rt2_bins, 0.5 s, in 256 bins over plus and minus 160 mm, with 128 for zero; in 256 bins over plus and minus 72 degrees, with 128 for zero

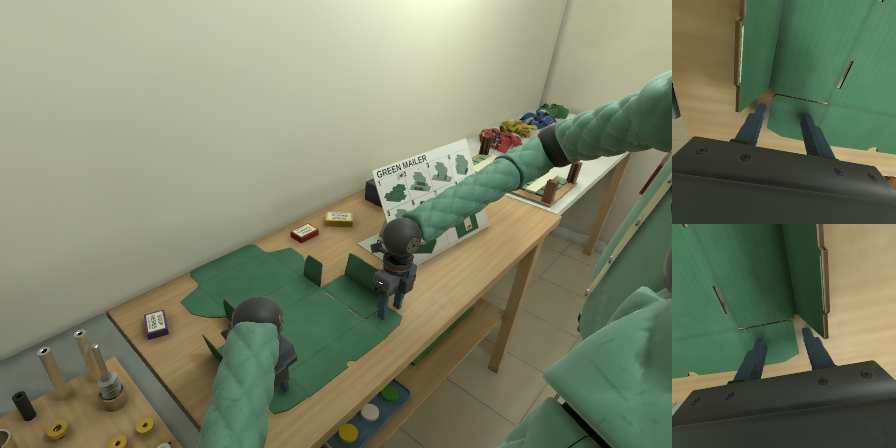R 547 -209 17, 1 7 -100, -20 -98 -7, 50. L 622 147 18, -2 -7 -100, -20 -98 7, 50. Base. Camera 211 551 770, 47 -71 -53, -83 -56 2

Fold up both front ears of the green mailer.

0 128 128 125 128 128 128 138 127 128 124 128 128 128 139 128 128 128
